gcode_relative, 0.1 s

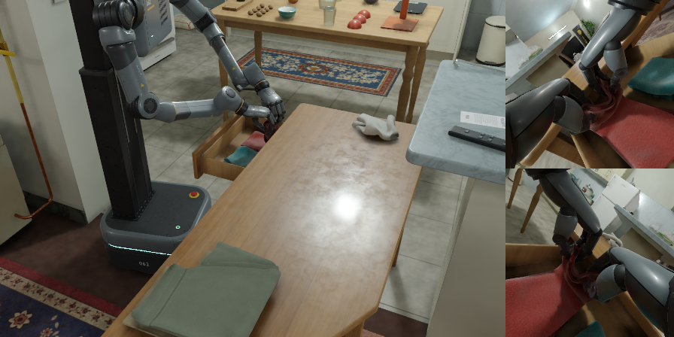R 513 45 695, 28 6 -96, 92 28 29, 0, tips 18 43 121, 25 60 125, 6 59 125, -13 53 121. L 529 118 697, 23 -19 -95, -70 65 -30, 0, tips 17 -43 121, 25 -59 125, 6 -59 124, -13 -53 121. Base. Camera 819 -1596 1657, -18 80 -57, 98 21 -1

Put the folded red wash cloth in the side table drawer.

T1 G91 G1 X-4.2 Y1.0 Z-2.0 A0.0 B-0.2 C0.0 S0.0
T2 G91 G1 X-4.2 Y0.6 Z-1.5 A0.0 B-0.1 C0.0 S0.0
